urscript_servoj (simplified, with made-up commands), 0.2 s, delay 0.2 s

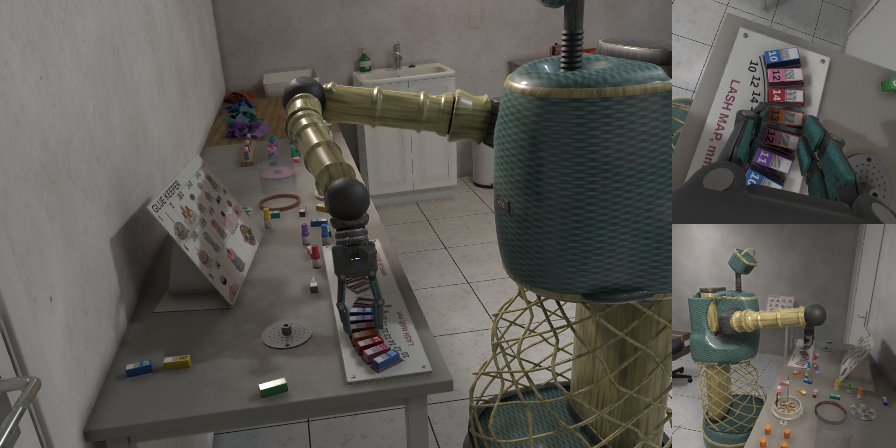R joints 102 21 75 117 91 52 13, 581 184 842, 5 41 -91, 99 -13 0, 47. Torso joints 518. Base. Camera 791 1150 1449, -17 -91 -38, -97 22 -9
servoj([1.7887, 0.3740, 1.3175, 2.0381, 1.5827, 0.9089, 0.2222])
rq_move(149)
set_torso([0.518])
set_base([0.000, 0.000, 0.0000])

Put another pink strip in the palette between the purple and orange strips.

servoj([1.7894, 0.3716, 1.3174, 2.0374, 1.5850, 0.9112, 0.2223])
rq_move(115)
set_base([0.000, 0.000, -0.0006])
